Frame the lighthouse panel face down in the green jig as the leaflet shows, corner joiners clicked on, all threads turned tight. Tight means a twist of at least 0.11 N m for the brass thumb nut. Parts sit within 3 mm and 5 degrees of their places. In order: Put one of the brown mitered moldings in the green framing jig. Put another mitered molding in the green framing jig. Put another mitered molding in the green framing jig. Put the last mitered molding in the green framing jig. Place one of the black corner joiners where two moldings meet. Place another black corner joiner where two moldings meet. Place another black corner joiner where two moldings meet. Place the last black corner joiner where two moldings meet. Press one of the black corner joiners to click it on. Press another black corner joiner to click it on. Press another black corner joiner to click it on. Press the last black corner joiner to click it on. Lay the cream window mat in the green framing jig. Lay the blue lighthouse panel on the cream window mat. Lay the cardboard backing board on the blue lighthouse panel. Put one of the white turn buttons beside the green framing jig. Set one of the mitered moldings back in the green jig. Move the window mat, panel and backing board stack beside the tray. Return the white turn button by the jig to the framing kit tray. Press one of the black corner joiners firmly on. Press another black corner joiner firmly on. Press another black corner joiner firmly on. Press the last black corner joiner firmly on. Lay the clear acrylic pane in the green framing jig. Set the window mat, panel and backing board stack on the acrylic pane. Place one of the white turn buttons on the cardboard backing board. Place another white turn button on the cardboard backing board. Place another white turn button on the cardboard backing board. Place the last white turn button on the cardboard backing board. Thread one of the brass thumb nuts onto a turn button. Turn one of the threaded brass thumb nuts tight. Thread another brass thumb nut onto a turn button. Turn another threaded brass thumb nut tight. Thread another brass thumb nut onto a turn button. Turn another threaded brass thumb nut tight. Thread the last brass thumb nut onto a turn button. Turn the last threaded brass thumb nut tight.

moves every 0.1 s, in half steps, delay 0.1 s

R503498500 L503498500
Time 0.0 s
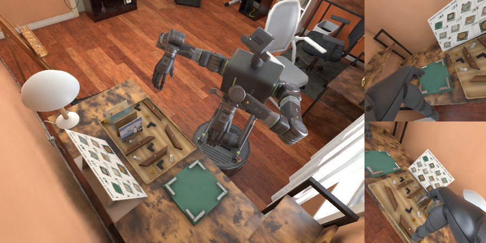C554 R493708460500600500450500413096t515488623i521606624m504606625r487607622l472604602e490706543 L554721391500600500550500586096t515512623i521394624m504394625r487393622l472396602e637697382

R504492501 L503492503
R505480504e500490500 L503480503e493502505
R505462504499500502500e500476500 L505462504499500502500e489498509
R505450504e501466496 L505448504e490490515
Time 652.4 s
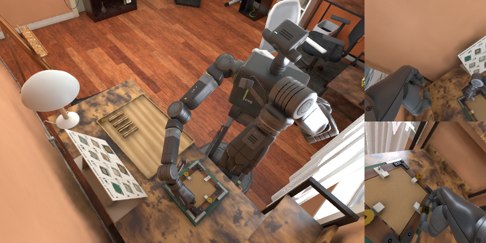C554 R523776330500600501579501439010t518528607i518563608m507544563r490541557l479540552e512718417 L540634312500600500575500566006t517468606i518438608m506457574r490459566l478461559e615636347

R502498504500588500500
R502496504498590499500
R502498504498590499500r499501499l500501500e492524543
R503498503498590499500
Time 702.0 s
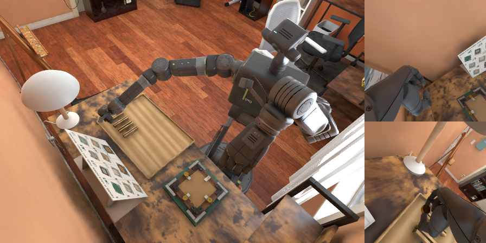C554 R410775441500600500414500551010t517529607i518563608m507544563r490542557l478542551e489698479 L541634312500600500575500566006t517468606i518438608m506457574r490459566l478461559e616636347

R561496466500460500500
R563496467500460500500
R563496467498460499500
R563498467498458499500
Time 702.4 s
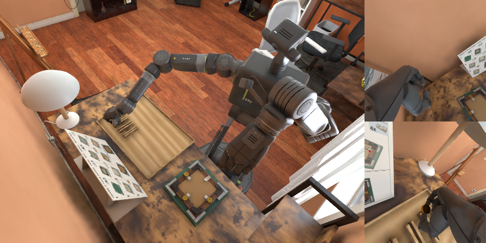C554 R422774434500600501403499526010t517529607i518563608m507545562r490542556l478542551e490695488 L540634312500600500575500566006t517468606i518438608m506457574r490459566l478461559e616636347

R560498468500460500500
R561498466500460500500
R561496466500460500500
R562496469500460500500
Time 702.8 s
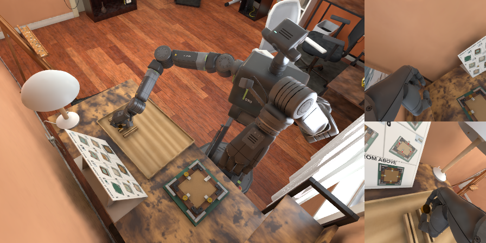C554 R434775427500600500400500497010t517529607i518563608m507545562r490542556l478542551e491693493 L540634312500600500575500566006t517468606i518438608m506457574r490459566l478461559e616636347

R560496468498460499500e504484517
R560498468498460499500e502488510
R561496466500460500500e502490510
R563496467500460500500
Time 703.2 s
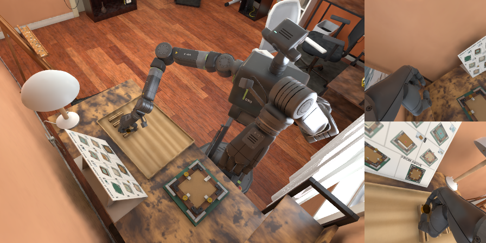C554 R446775421500600500405500470010t517529607i518563608m507545562r490542556l478542551e492691496 L540634312500600500575500566006t517468606i518438608m506457574r490459566l478461559e616636347

R561496466500460500500
R560496468500460500500
R562498469498460499500
R562498469498460499500
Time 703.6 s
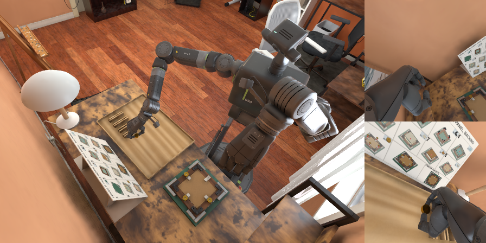C554 R458774414499600500417500444010t517529607i518563608m507545562r490542556l478542551e492690497 L540634312500600500575500566006t517468606i518438608m506457574r490459566l478461559e615636347

R560498468500460500500
R563496465500460500500
R561496466500460500500
R561496466500460500500
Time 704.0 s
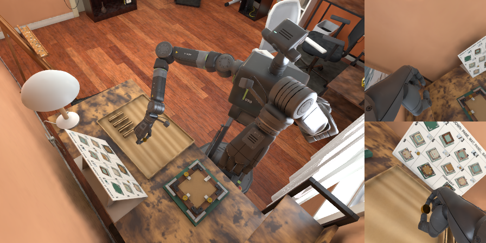C554 R470775407500600500435500424010t517529607i518563608m507545562r490542556l478542551e492691496 L540634312500600500575500566006t517468606i518438608m506457574r490459566l478461559e615636347

R561496466500460500500
R549498474500468500500
R526498488498484499500
R510498498498494499500
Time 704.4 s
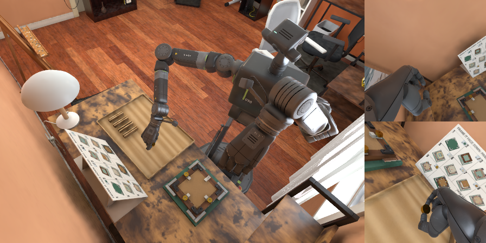C554 R480775401500600501456500410010t517529607i518563608m507545562r490542556l478542551e491692494 L540634312500600500575500566006t517468606i518438608m506457574r490459566l478461559e615636347

hold
hold
hold
hold
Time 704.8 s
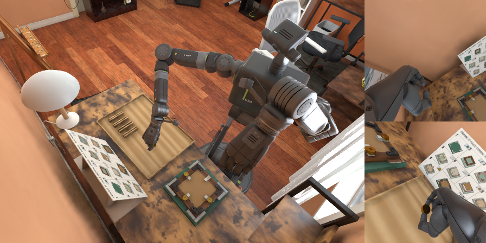C554 R480775401500600500457500410010t517529607i518563608m507545562r490542556l478542551e491692494 L540634312500600500575500566006t517468606i518438608m506457574r490459566l478461559e615636347

R525496487500486500500
R549496474500470500500
R563496467500460500500
R561496466499460502500e491500474
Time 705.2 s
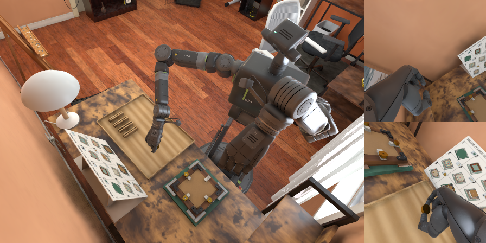C554 R487775397500600500472500404010t517529607i518563608m507545562r490542556l478542551e491693492 L540634312500600500575500566006t517468606i518438608m506457574r490459566l478461559e615636347

R560498468499460502500e491502468
R561498466500460500500
R563498467500460500500
R561496466500460500500
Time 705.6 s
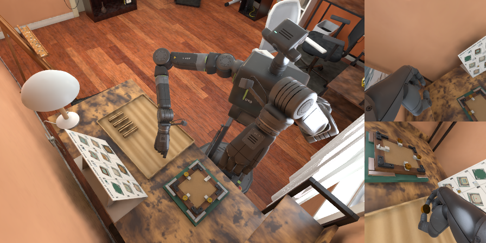C554 R499775390500600500500500400010t517529607i518563608m507545562r490542556l478542551e489694485 L540634312500600500575500566006t517468606i518438608m506457574r490459566l478461559e615636347

R563498467500460500500
R561496466500460500500
R562498469500460500500
R561496466500458500500
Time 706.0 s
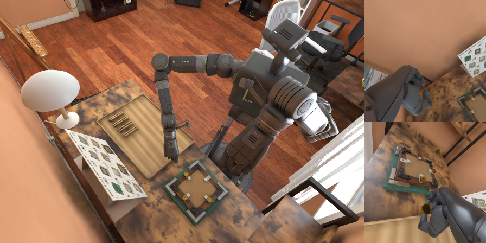C554 R511775384500600500527500404010t517529607i518563608m507545562r490542556l478542551e488696476 L540634312500600500575500566006t517468606i518438608m506457574r490459566l478461559e615636347

R563498467500458500500
R560498468500460500500
R560498468500462500500
R560496468500460500500
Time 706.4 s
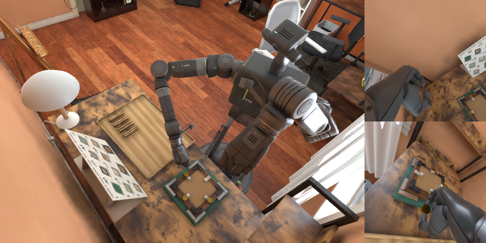C554 R523775377500600500553500415010t517529607i518563608m507545562r490542556l478542551e487699465 L540634312500600500575500566006t517468606i518438608m506457574r490459566l478461559e615636347

R563496467500460500500e506510436
R563496467500460500500e508510436
R560498468500460500500e513512434
R560498468500460500500
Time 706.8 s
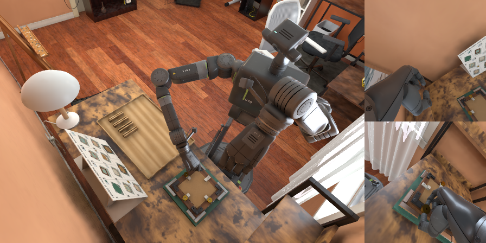C554 R535775370500600500575500434010t517529607i518563608m507545562r490542556l478542551e489701452 L540634312500600500575500566006t517468606i518438608m506457574r490459566l478461559e615636347

R561498466499460502500
R563498467499460502500
R563496467500460500500
R560496468500462500500
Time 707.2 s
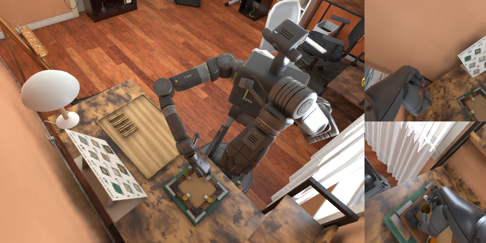C554 R545775364500600500589500454010t517529607i518563608m507545562r490542556l478542551e492704442 L540634312500600500575500566006t517468606i518438608m506457574r490459566l478461559e615636347

R555498471500464500500
R548498475500470500500e529506443
R529498485500482500500
hold
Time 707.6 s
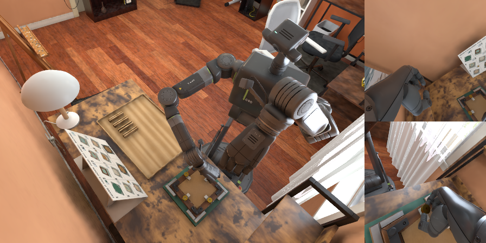C554 R556775358500600500597500477010t517529607i518563608m507545562r490542556l478542551e499706427 L541634312500600500575500566006t517468606i518438608m506457574r490459566l478461559e615636347

hold
hold
hold
hold
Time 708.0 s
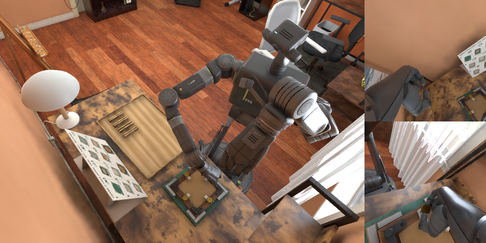C554 R556775358500600500597500477010t517529607i518563608m507545562r490542556l478542551e499706427 L541634312500600500575500566006t517468606i518438608m506457574r490459566l478461559e615636348

R502500501
hold
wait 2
R500502503
R502506504t499505497i501493498r500501499
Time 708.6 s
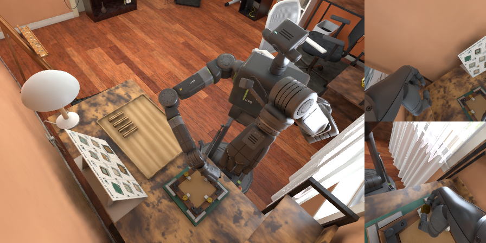C554 R555775358500600500597500477010t517529607i518563608m507545562r490542556l478542551e499706427 L541634312500600500575500566006t517468606i518438608m506457574r490459566l478461559e615636347

R502508504
R502506501
R501506498
R503508500
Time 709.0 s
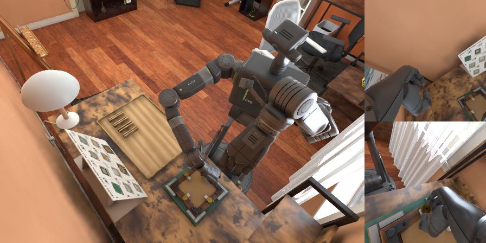C554 R555777359500600500597500477010t516530606i517564609m507545562r490543556l478542551e499708428 L541634312500600500575500566006t517468606i518438608m506457574r490459566l478461559e615636347

hold
hold
hold
hold
R502500501500506500500
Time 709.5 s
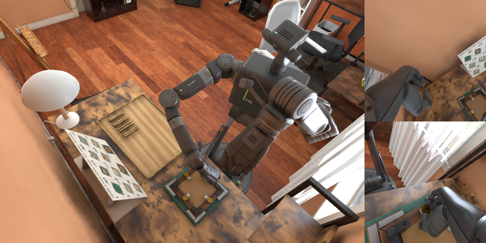C554 R555778358500600500597500477009t516530606i518564608m507545562r490543556l478542551e500708427 L540634312500600500575500566006t517468606i518438608m506457574r490459566l478461559e615636347

R500500503500532500500
R499500502499562502500
R500500503499578502500
R502498504500580500500e486510543
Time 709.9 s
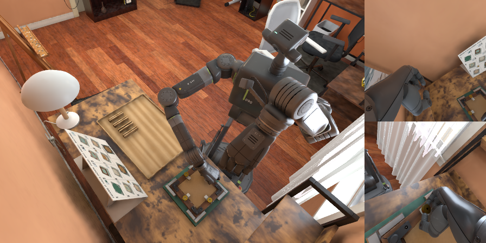C554 R555778358499600500587501451009t515530606i518564608m507545562r490543556l478542551e496706433 L541634312500600500575500566006t517468606i518438608m506457574r490459566l478461559e615636347

R502498504501580498500t502503498e501550551
R503500503500582500500e520590560
R503500503499592502500e547620562
R500498503499596502500e559616548
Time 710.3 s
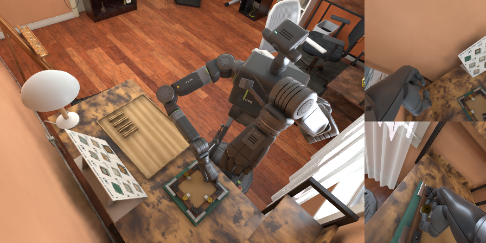C554 R555778359500600501548501412009t516530606i518564608m507545562r490543556l478542551e500721444 L540634312500600500575500566006t517468606i518438608m506457574r490459566l478461559e615636347

R499498502497568500500
R500498500499532502500
hold
hold
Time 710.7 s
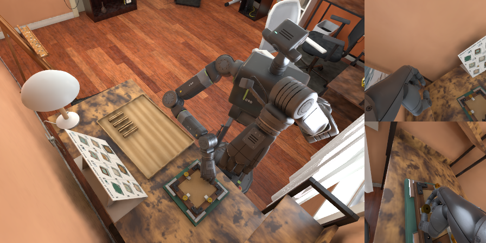C554 R555778359500600500511500401010t516530606i518564608m507545562r490543556l478542551e505730447 L541634312500600500575500566006t517468606i518438608m506457574r490459566l478461559e615636348

R502498501
Re509512505
Re527532515
Re543550521
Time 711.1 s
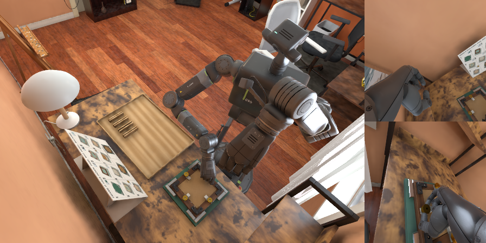C554 R555778359500600500511500401010t517530606i518564608m507545562r490543556l478542551e506731447 L540634312500600500575500566006t517468606i518438608m506457574r490459566l478461559e615636348

Re550556522
Re557556520
Ri502492496e561554519
Re566550515
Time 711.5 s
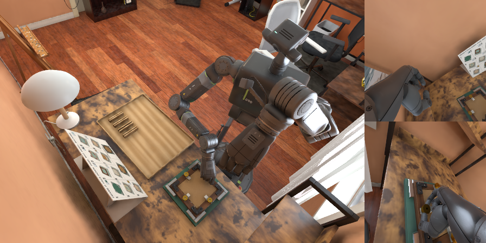C554 R555778359500600500511500401010t517530606i518564608m507545562r490543556l478542551e518744452 L541634312500600500575500566006t517468606i518438608m506457574r490459566l478461559e615636347

R502498501e568546514
Re549532508
R502500501
hold
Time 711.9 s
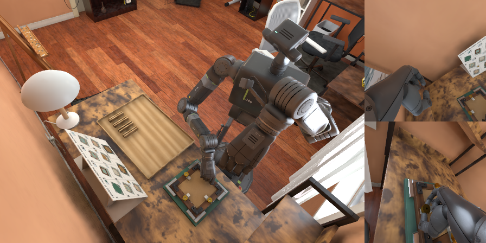C554 R555778359501600500511500401010t517530606i518564608m507545562r490543556l478542551e527750454 L541634312500600500575500566006t517468606i518438608m506457574r490459566l478461559e615636347

R502498501
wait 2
Rt500502499i500496498
Rt500501500i500499500
Rt500499500i500501500
Rt500498500i500501500
Rt500497501i500502500
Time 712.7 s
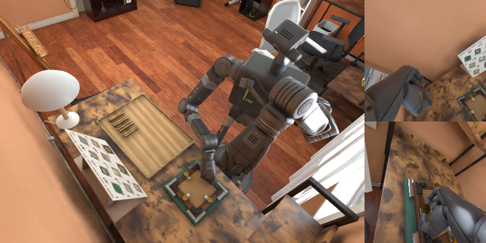C554 R555778359500600500511500401012t517528606i518566608m507545562r490543556l478542551e527751454 L541634312500600500575500566006t517468606i518438608m506457574r490459566l478461559e615636348

Rt500496501i500502500
Rt500497499i500503499
R502498501m500499504r500499502l500499502
Ri499501500m500499506r500498506l500500503
Rm500500506r500499504l500499504
